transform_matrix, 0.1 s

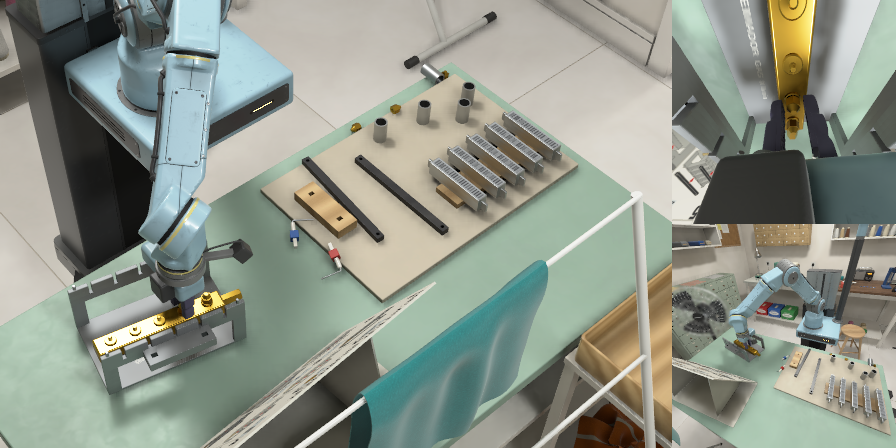R 547 -295 50, 0 0 -100, -100 5 0, 20. Camera 1408 -803 1369, -48 45 -75, 66 75 3
matrix: -0.050 -0.999 0.003 0.547 -0.999 0.050 0.002 -0.295 -0.002 -0.003 -1.000 0.050; gripper: 0.020

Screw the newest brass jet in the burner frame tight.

matrix: 0.425 -0.905 0.002 0.546 -0.905 -0.425 0.003 -0.291 -0.002 -0.003 -1.000 0.050
